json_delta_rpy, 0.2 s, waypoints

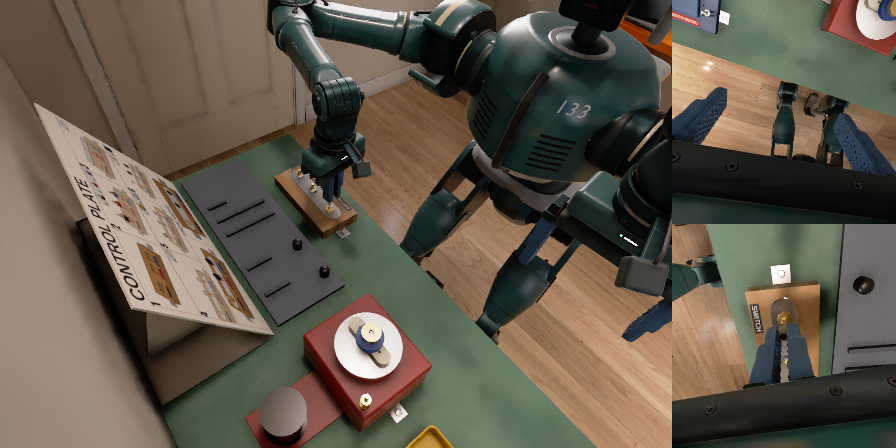R 374 -192 79, 0 -1 -100, 100 3 0, 9. L 403 223 295, 0 0 -100, 0 -100 0, 110. Base. Camera 762 209 678, -45 -44 -78, -74 67 5

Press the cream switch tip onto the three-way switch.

{"right": {"position": {"x": 0.8, "y": -0.4, "z": -7.3}, "rotation": {"roll": 0.0, "pitch": -0.1, "yaw": 0.0}, "grip": 0.00}, "left": {"position": {"x": 0.1, "y": -0.1, "z": -0.1}}}
